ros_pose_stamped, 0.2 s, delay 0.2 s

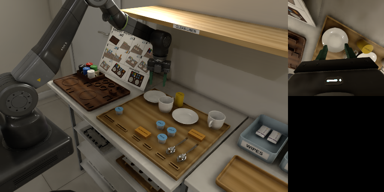R 659 -152 961, 0 1 -100, 46 -89 -1, 56. Base. Camera -119 -700 1459, 66 54 -52, 65 -76 4
pose: {position: {x: 0.6590, y: -0.1516, z: 0.9605}, orientation: {x: -0.971, y: -0.238, z: 0.001, w: 0.004}}
gripper: {position: 0.0563}
base: {forward: 0.0000, left: 0.0000, turn_left: 0.000}

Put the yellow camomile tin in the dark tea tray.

pose: {position: {x: 0.6798, y: -0.2496, z: 0.9582}, orientation: {x: -0.975, y: -0.223, z: -0.002, w: 0.000}}
base: {forward: 0.0001, left: -0.0001, turn_left: 0.000}
